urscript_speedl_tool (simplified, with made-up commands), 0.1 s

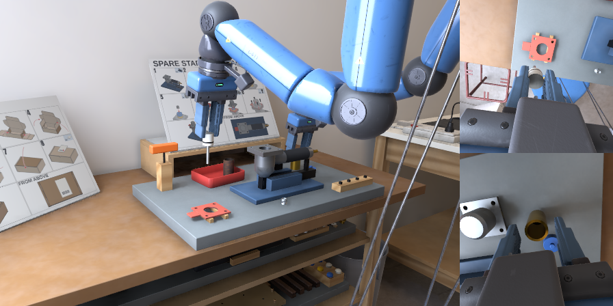R 221 327 1235, -11 98 16, 83 0 55, 50. L -44 181 837, -11 98 17, 83 0 55, 23. Base. Camera 419, 1 27 96, 100 -2 0

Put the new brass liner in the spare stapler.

right: speedl(in_tool([0.000, -0.001, 0.006, 0.00, 0.00, 0.00]), a=5)
right: rq_move(227)
left: speedl(in_tool([0.000, 0.000, 0.000, 0.00, 0.00, 0.00]), a=5)
left: rq_move(255)
set_base([0.000, 0.000, 0.00])
